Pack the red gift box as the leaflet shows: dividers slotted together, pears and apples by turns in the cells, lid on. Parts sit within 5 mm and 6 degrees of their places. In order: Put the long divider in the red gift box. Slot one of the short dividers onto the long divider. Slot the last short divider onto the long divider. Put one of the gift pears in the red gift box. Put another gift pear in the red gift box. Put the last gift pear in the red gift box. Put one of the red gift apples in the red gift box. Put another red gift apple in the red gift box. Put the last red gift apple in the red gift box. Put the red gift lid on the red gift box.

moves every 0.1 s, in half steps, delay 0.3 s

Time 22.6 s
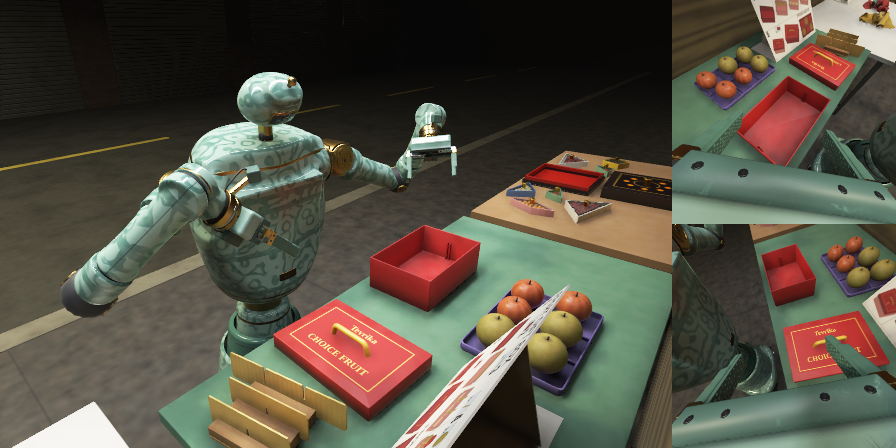C525 R471596440555567550568499427110e387607415 L568595535491563423403513522110e555622612

hold
R500482500
R500456500
R500426502
R498406502
R498394502 L498498502
R500394502
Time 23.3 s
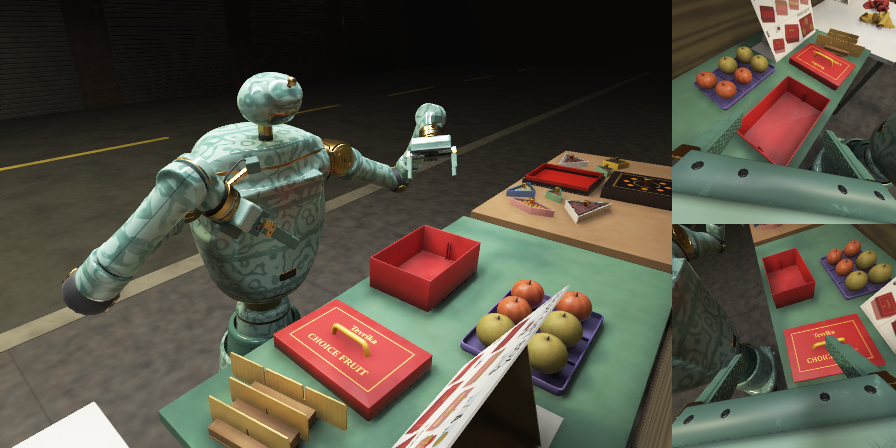C525 R471590440555567550568499427110e389605414 L568596535491563423403513522110e555622612

R500402502
R500416502
R498444500
R500476500
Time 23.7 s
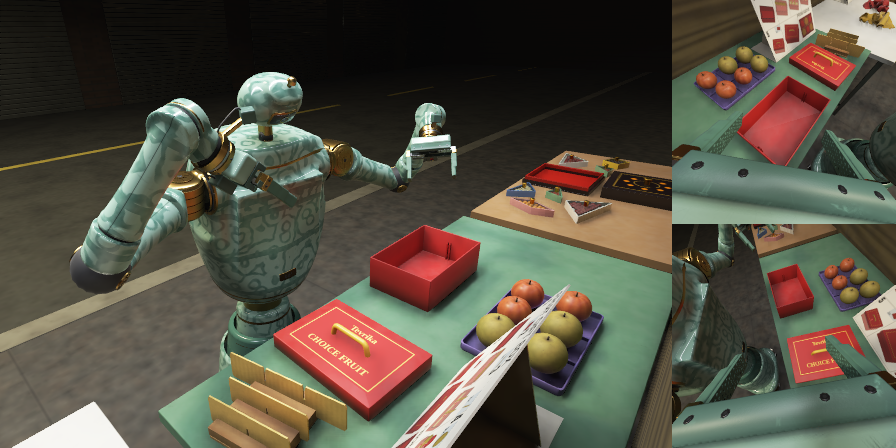C525 R471568440555568550568499427110e398592411 L568595536491563423403513522110e555622612

hold
hold
hold
R498494502 L500494502e496490508
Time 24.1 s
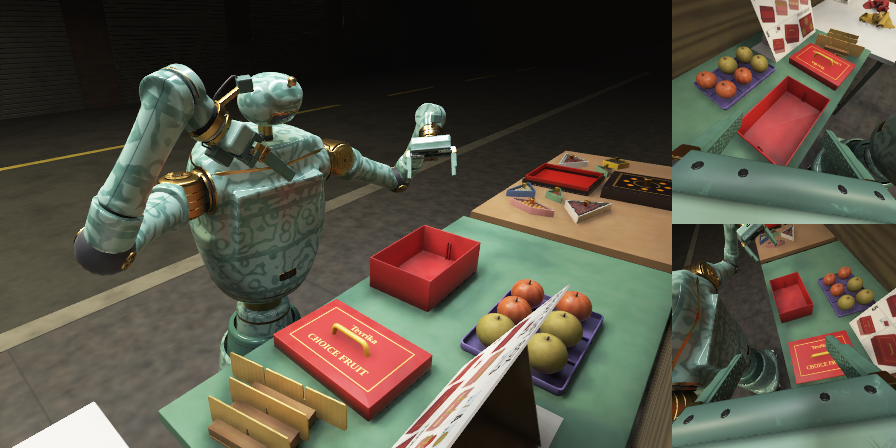C525 R471559441555568549568499427110e402583410 L568595536491563423403513522110e555622612

R496480504500500498500e484476506 L498480502e492468520
R496462504e474452511 L496464504e487446528
R494448504e474438515 L496450504e487434528
R496442502e480432516 L498442502e491428526
R500446500e486436514 L500446500e494432520
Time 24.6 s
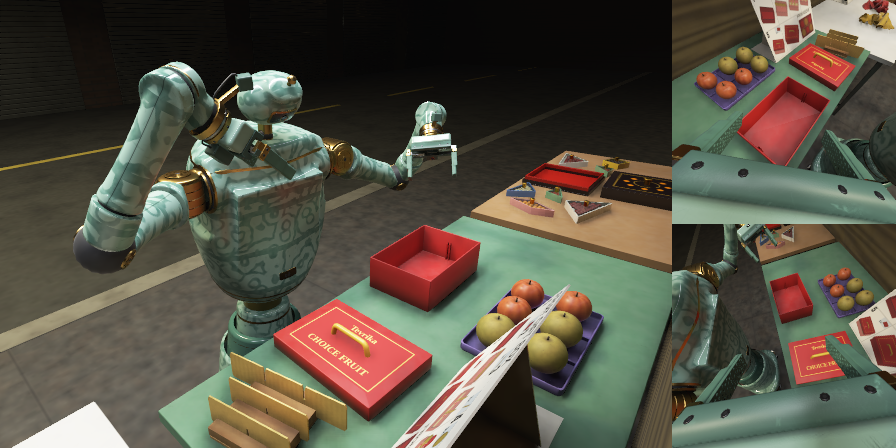C525 R471557441555567550568498427110e401581411 L568594535491563423403513522110e554619614

R502452498e488442512 L500452500e494440518
R500458498e490450510 L500458500e494448514
R500462498e490454510 L500460500e494450512
R502468498e488458510 L502466498e490454512
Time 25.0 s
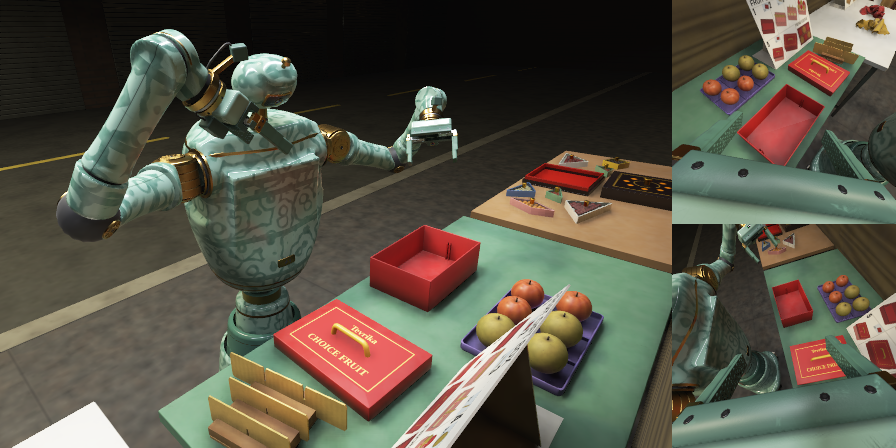C525 R471546441555567550568498427110e397567414 L568582536491563423403513522110e552604619

R502482498e488470508 Le490468512
L500496500
hold
hold
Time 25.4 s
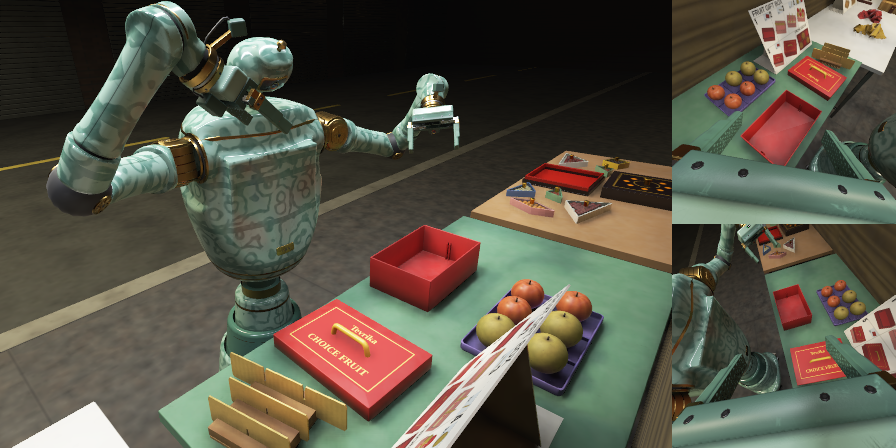C525 R471537441555567550568498427110e395557416 L568574536491563423403513522110e551593622

R500498500
R498498502500500500460
R506512490500502500460
R521530470500506500460
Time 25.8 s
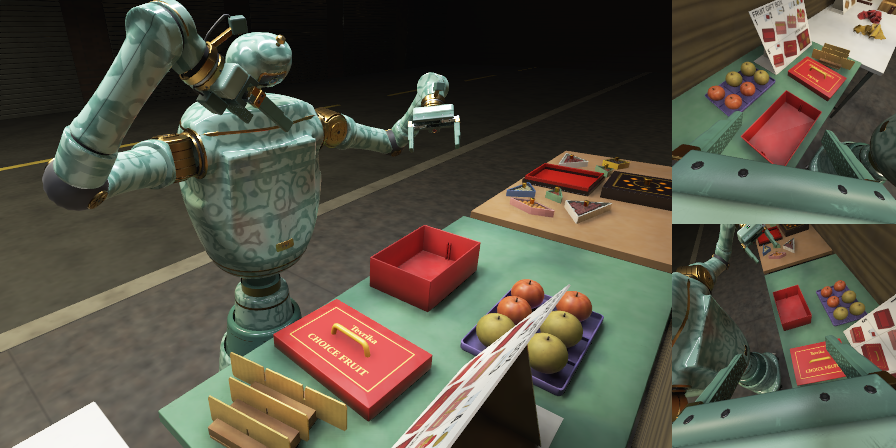C525 R471537440555567550568498427110e394555417 L568574535491563423403513522110e550591623

R535550449500516500460
R544566435502528500465
R548574427500536500500
R550578423500540498500
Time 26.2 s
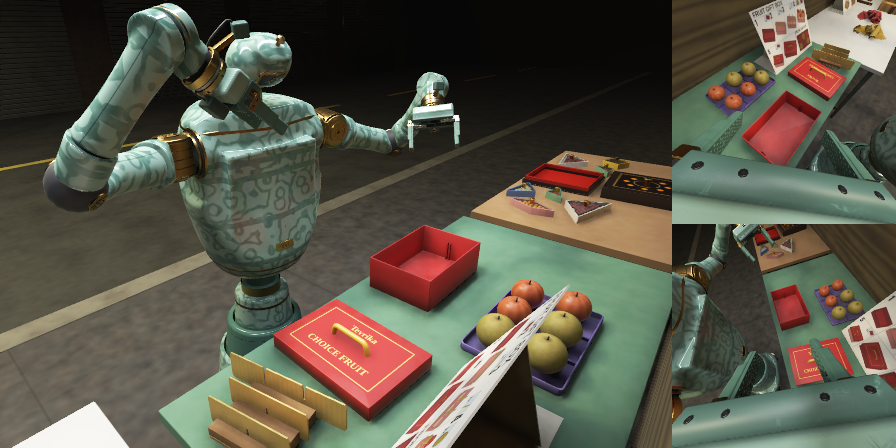C525 R473540438556567548567498425069e394557416 L568574536491563423403513522110e550591623

R552576423500540498500
R552576421500540500500
R548578423500540500500
R544582425498540498500
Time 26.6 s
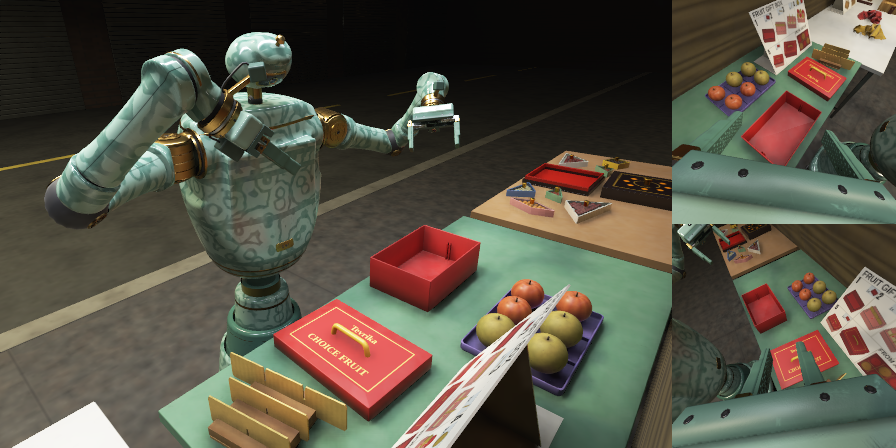C525 R483555423566566535548499412034e392565416 L568574536491563423403513522110e550591623

R536588427498540498500
R528594431500540498500
R507598444500540498500
R483600462498540500500
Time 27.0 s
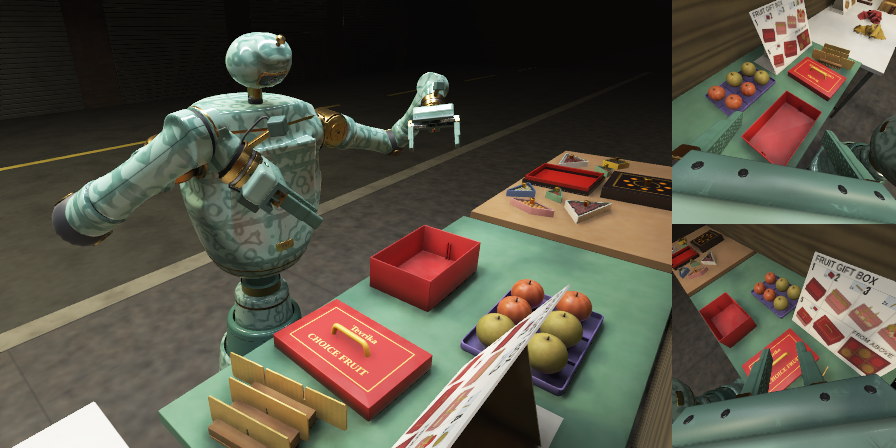C525 R494572407573566515521499402034e393572416 L568574536491563423403513522110e550591623

R460600481498542500500
R446600497500542498500
R444600507500540498500
R448602507500538500500
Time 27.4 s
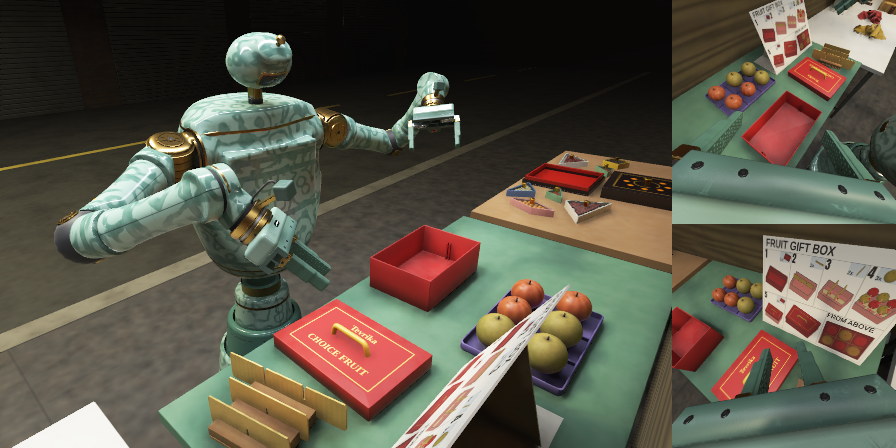C525 R496592395575566494493499400034e389582418 L568574535491563423403513522110e550591623

R456600505500536500500
R462592503500532500500
R470578505500522500500
R478562503500514500500
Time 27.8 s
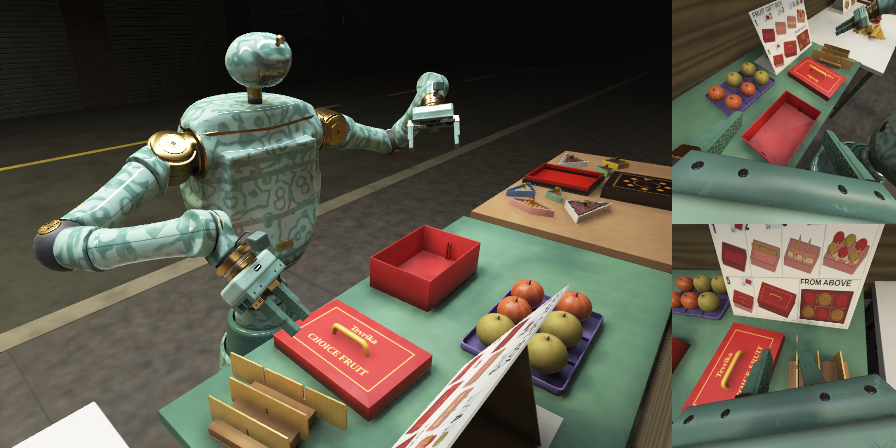C525 R485614395571565473465500407034e375588424 L568574536491563423403513522110e550591623

R486540502
hold
R498502500
hold
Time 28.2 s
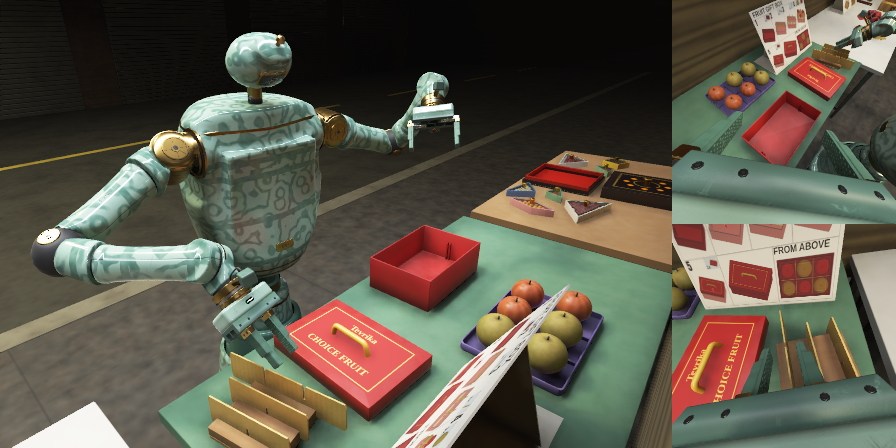C525 R478631396566565461449500414034e370594428 L568574536491563423403513522110e550591623

hold
Re500516508
Re502530514
R500500502e504536516
Re506540518
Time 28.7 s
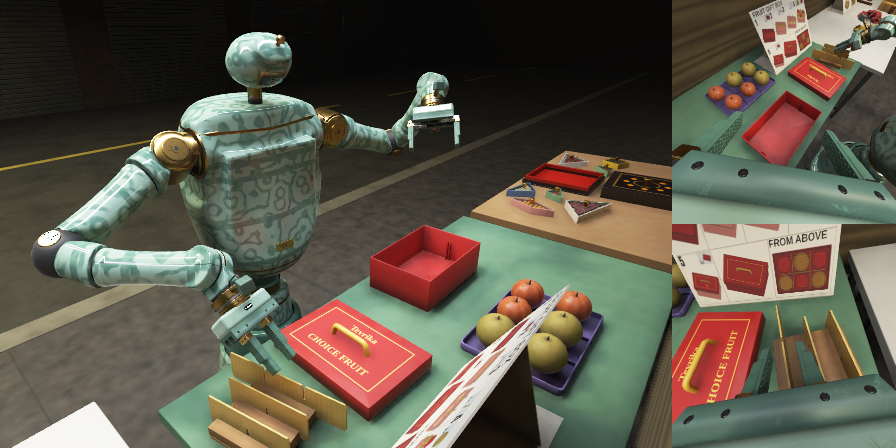C525 R478633396565565461448500414034e370594428 L568574536491563423403513522110e550591623

Re508542520
hold
hold
hold
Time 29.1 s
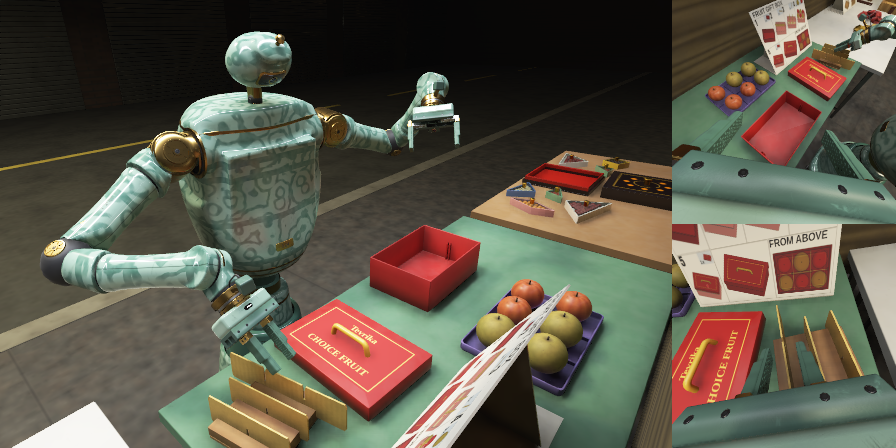C525 R478633396565565461448500414034e370601432 L568574536491563423403513522110e550591623

R502516502500500498500
R502534502
R502546502500500498500
R502544502498498498486
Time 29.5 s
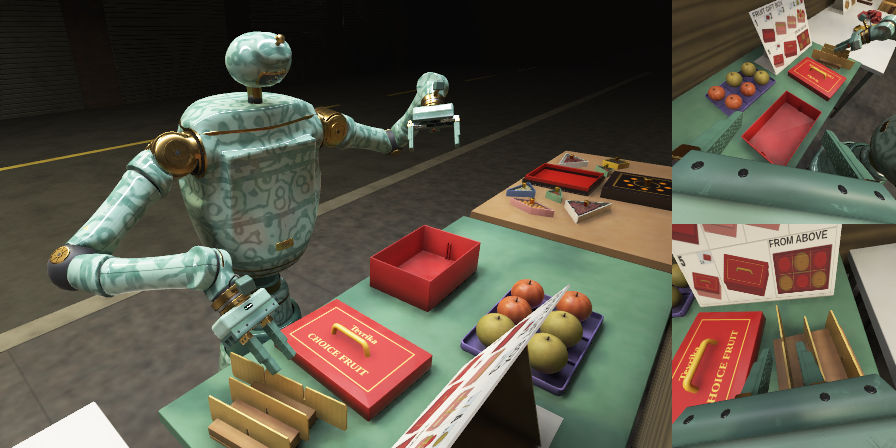C525 R478633396565565461448500414034e371605433 L568574536491563423403513522110e550591623

R502538502
R502528500500500498500
R500516502
hold
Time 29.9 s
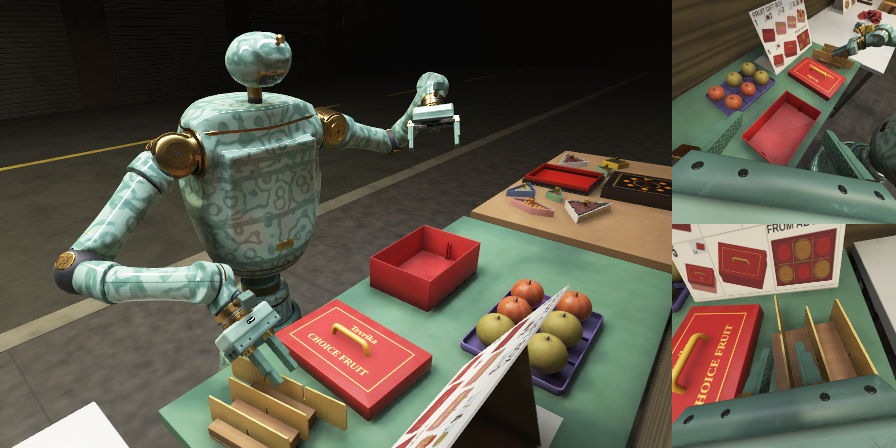C525 R478642396566564461449501414020e371609436 L568574536491563423403513522110e550591623

hold
hold
R500500500500500500480
hold
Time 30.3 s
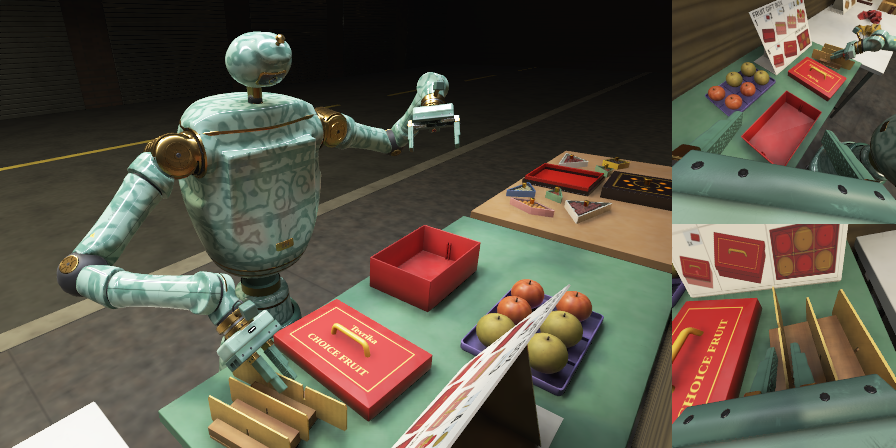C525 R478645397567563461449501414020e371611437 L568574536491563423403513522110e550591623

hold
hold
hold
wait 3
R500470500
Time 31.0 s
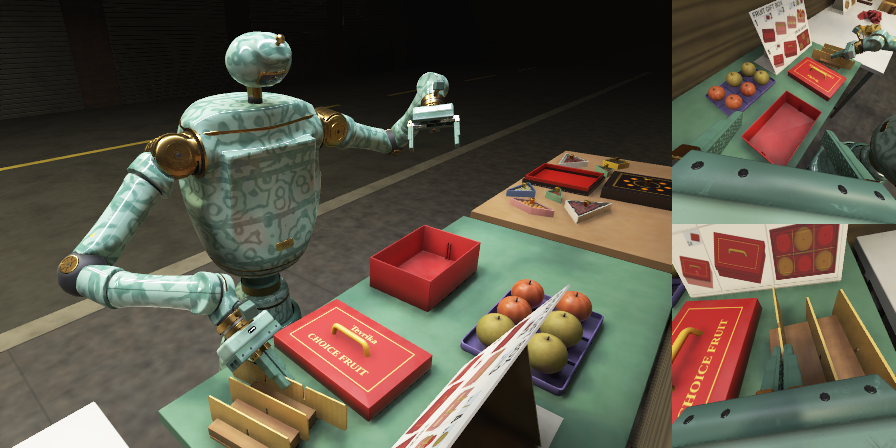C525 R478646397567563461449501414003e371611437 L568574536491563423403513522110e550591623

R500436500
R500408502
R504396506
R516394520500494500500
R531404539500488500500
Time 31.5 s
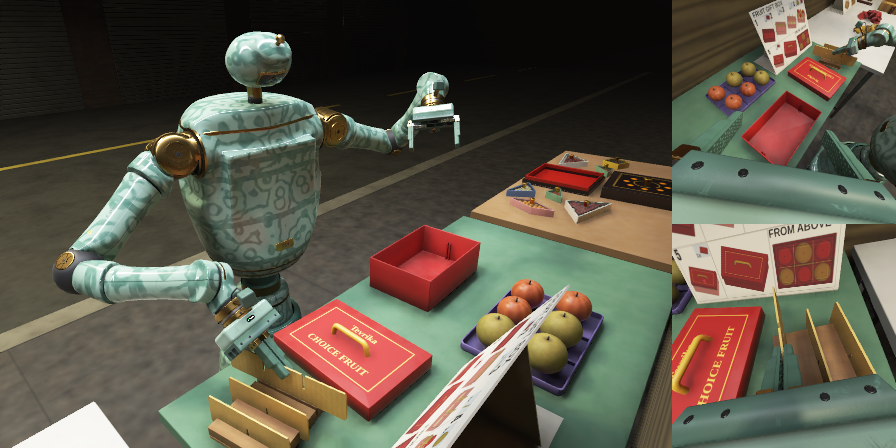C525 R478637397567563461449501414002e371608436 L568574536491563423403513522110e550591623

R551424561500478500500
R564444580500470500500
R572458588500466500500
R572462592502466500500
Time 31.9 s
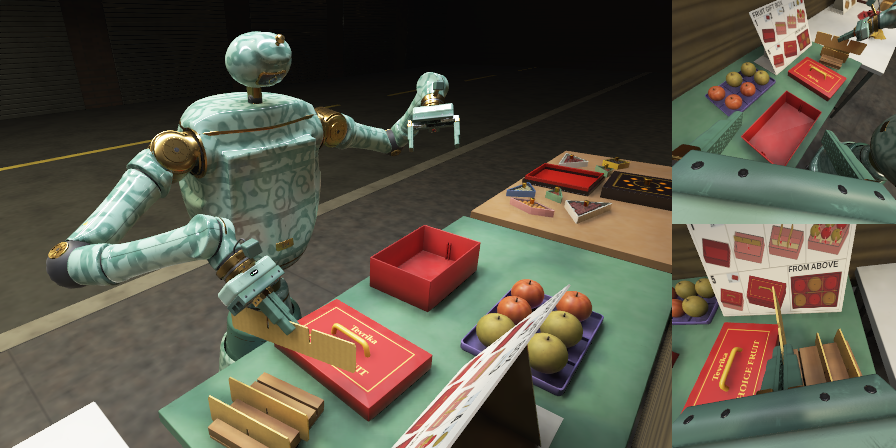C525 R483616402569563464454501411002e374601429 L568574536491563423403513522110e550591623

R570462592502466500500
R570464592500466502500
R570468592500466500500
R572472594502466500500
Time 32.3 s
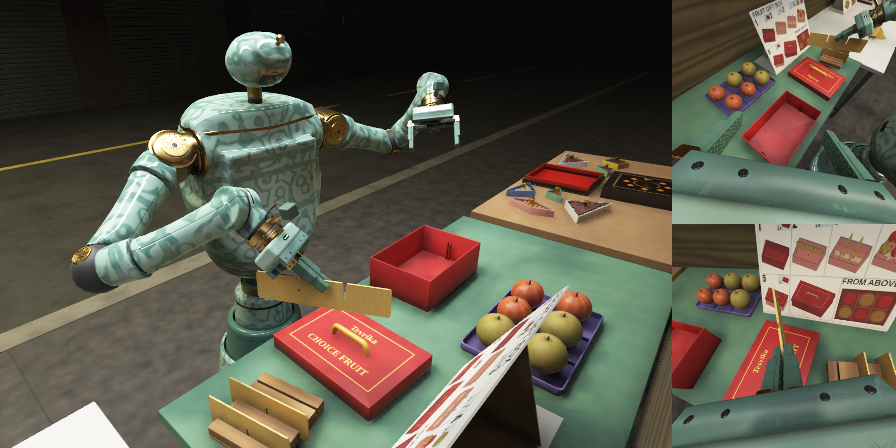C525 R498607421575563482476501403002e388601425 L568574536491563423403513522110e550591623

R572478594502466500500
R572486596500466500500
R570498596500466500500
R570508594500466500500
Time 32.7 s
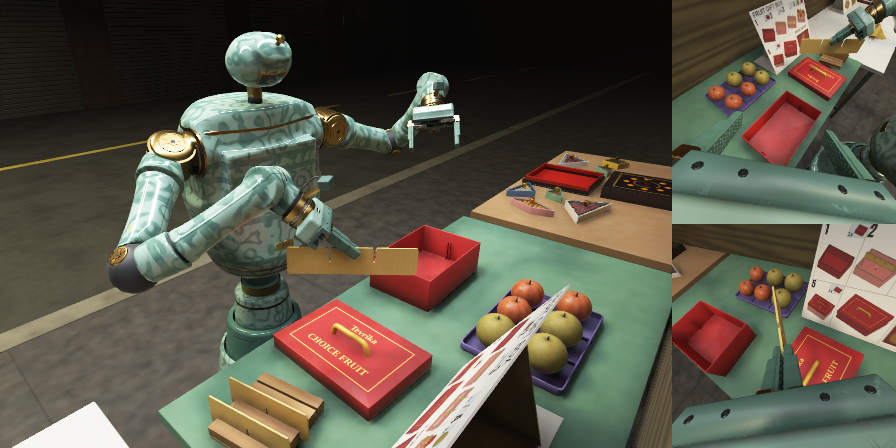C525 R513601440577564501501501400002e406599422 L568574536491563423403513522110e550591623

R570520592500466498500
R568530592500466498500e575522540
R564542588502468500500
R562548585502468500500
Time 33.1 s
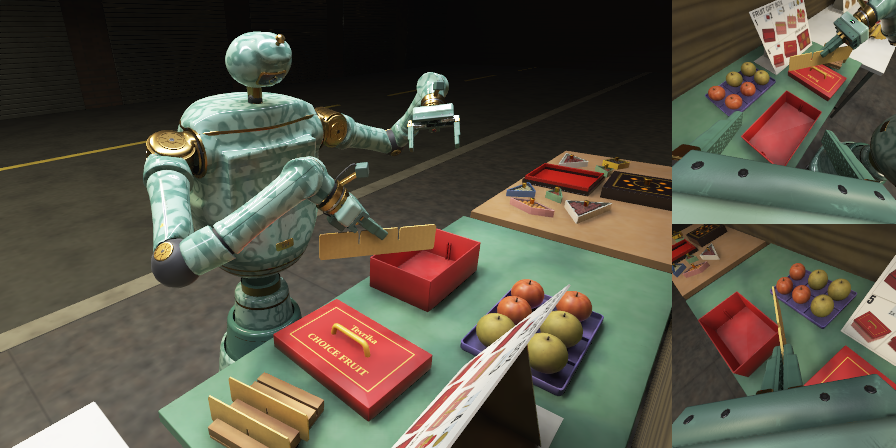C525 R528601461574565520526500403002e425599425 L568574536491563423403513522110e550591623

R562550585500468498500
R562548585500468498500
R562544587500466500500
R562540585500468500500
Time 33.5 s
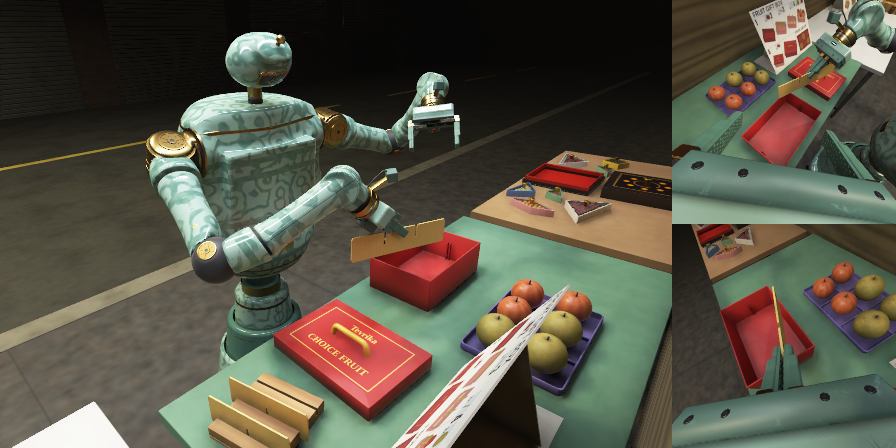C525 R541610479567565537548500412002e440602434 L568574536491563423403513522110e550591623

R560532581500472500500
R554526573502478498500
R545518559500486498500
R533512541
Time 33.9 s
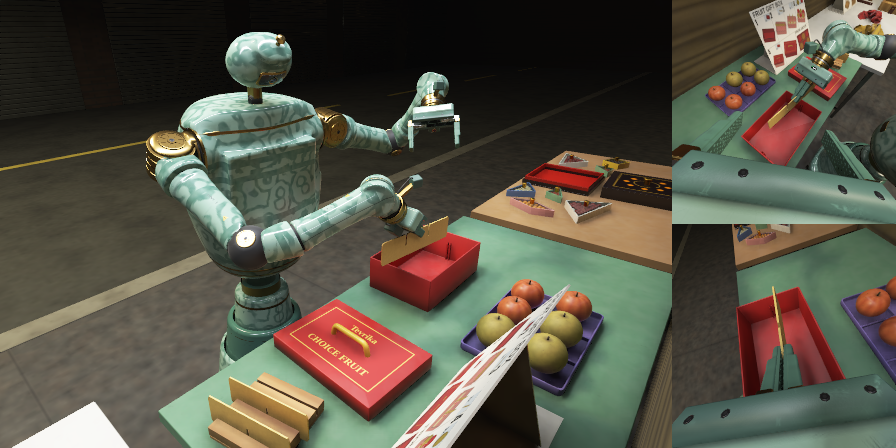C525 R555619498556565552568500427002e455602446 L568574536491563423403513522110e550591623

R518506520500500500500
R506502506
hold
hold
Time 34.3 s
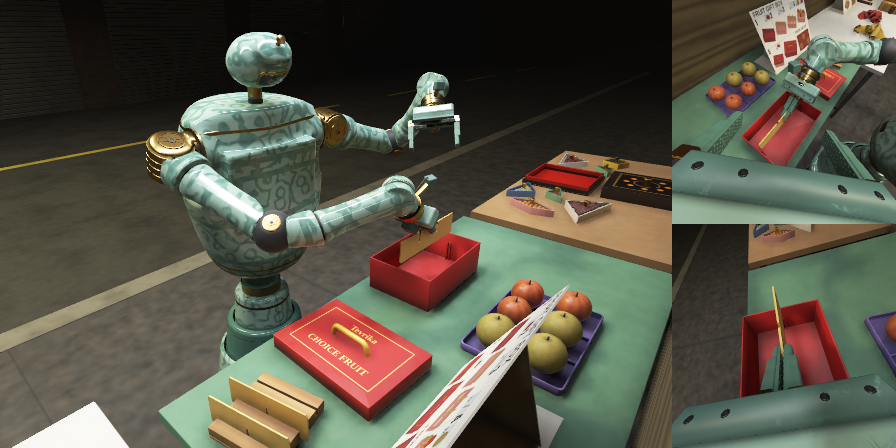C525 R563622510551565557574500433002e466599458 L568574536491563423403513522110e550591623

R498516500502500498500e494518508
R498532502
R496544502502500498500
R498550500
R498552498
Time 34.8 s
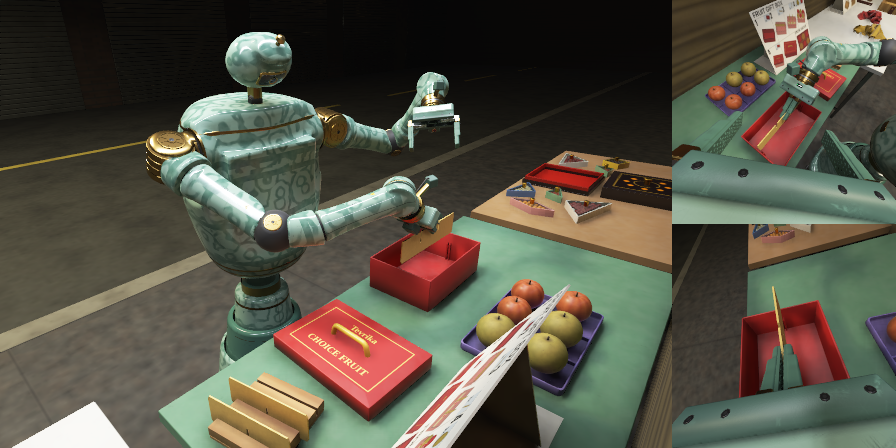C525 R564623510551564557574500433002e466600460 L568574536491563423403513522110e550591623

R498552500
R498552500
R500550500
R500542500
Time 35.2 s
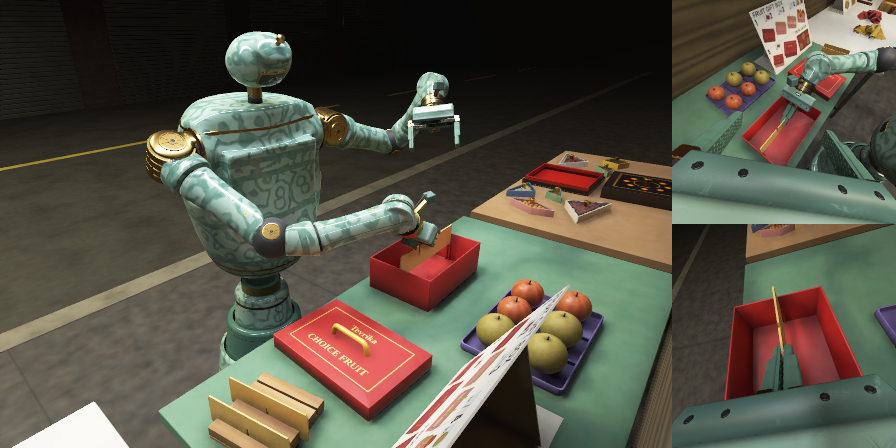C525 R563633510552563558574500433003e464605462 L568574536491563423403513522110e550591623

R498534500
R498518500
hold
R500500500
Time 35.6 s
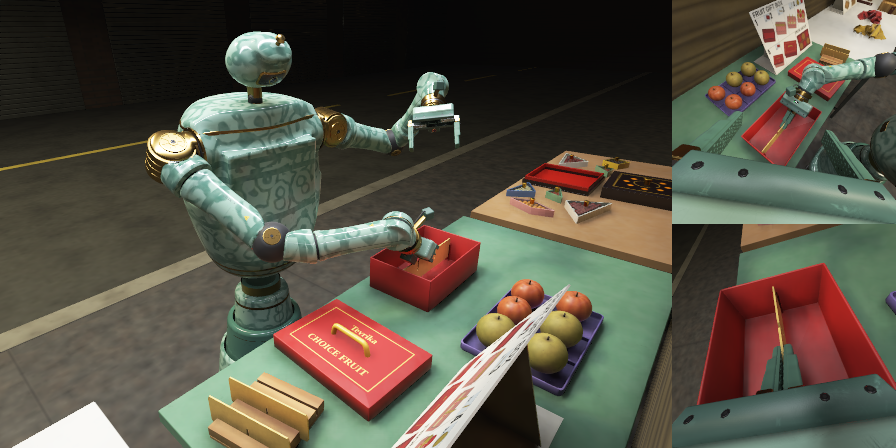C525 R564644510552563558574500433002e463608465 L568574536491563423403513522110e550591623

hold
R500500500500500500522
hold
hold
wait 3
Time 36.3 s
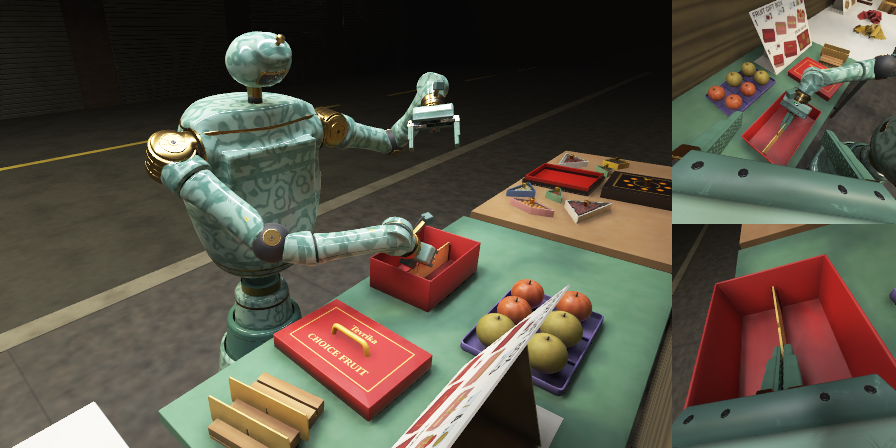C525 R563646510552563558574500433002e463609466 L568574536491563423403513522110e550591623

R498496500
R498476500
R500454500
R500434500
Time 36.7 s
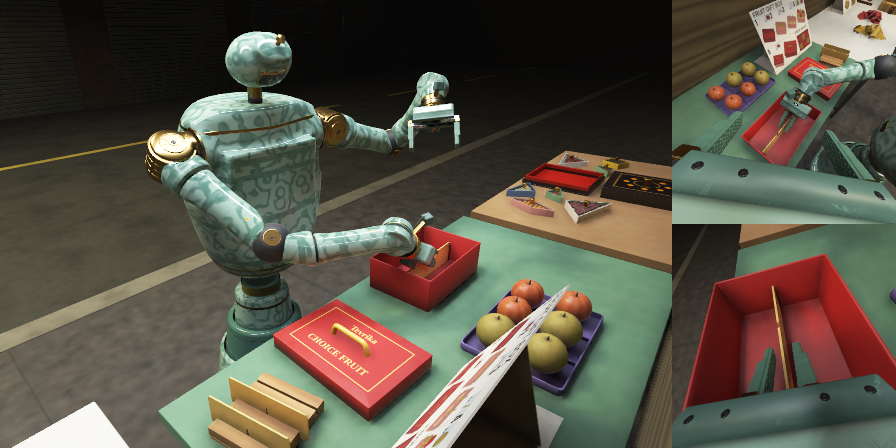C525 R564646510552563558574500433024e463609466 L568574536491563423403513522110e550591623

R500422500e508474482
R500414502e510470482
R500414502e512466484
R500424500
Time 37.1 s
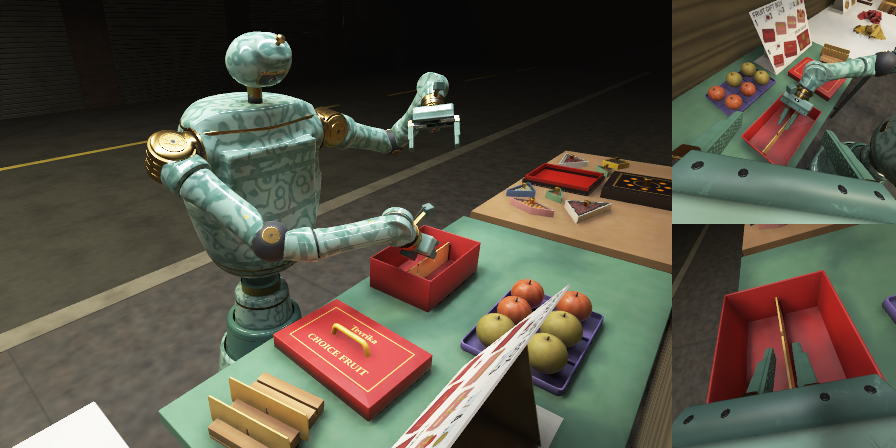C525 R564638510552563558574500433024e464606463 L568574536491563423403513522110e550591623

R500438500500500500500
R500464502
hold
hold
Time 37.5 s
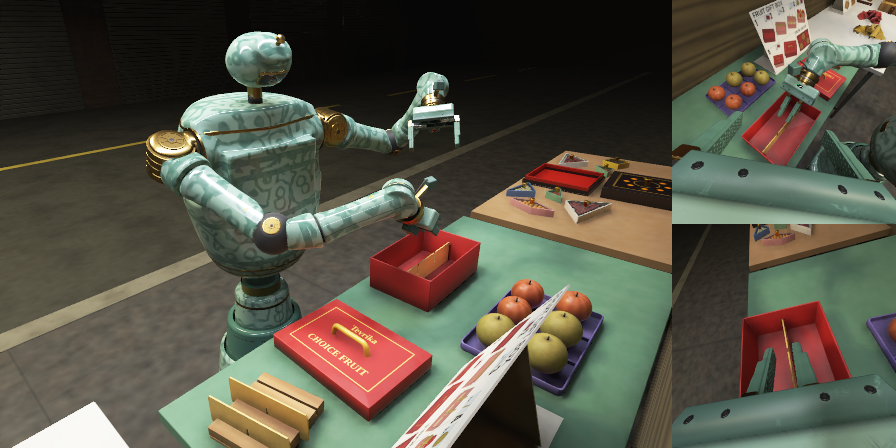C525 R564621510552563557574500433024e466600459 L568574536491563423403513522110e550591623

hold
R498498500 B499500502
B498499509
B495497518
B492495528
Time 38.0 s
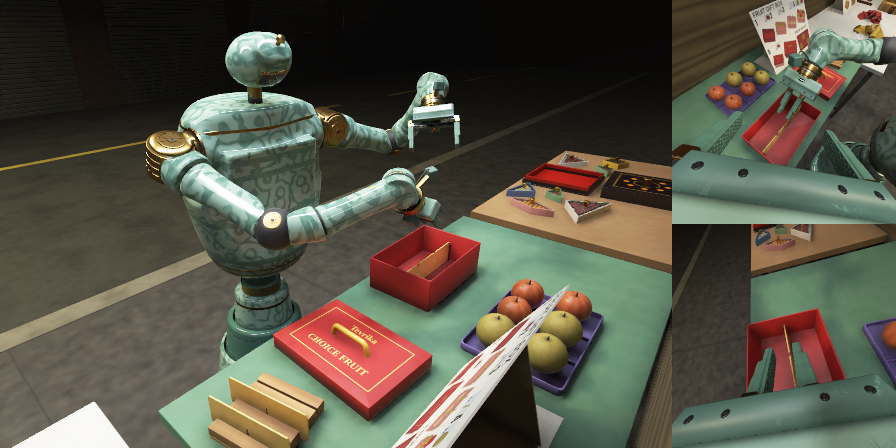C525 R564616510552563557574500433024e467597459 L568574536491563423403513522110e550591623

B490494538
B488493547
B485492555
B483490563
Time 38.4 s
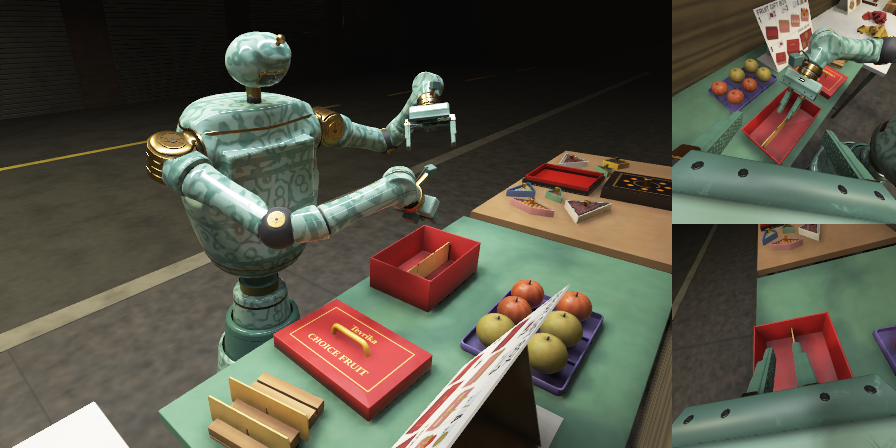C525 R563616517549563560577500437024e469597461 L567574542495563423402513517110e544591629

B482489569
B481488574
B480487578
B479487581
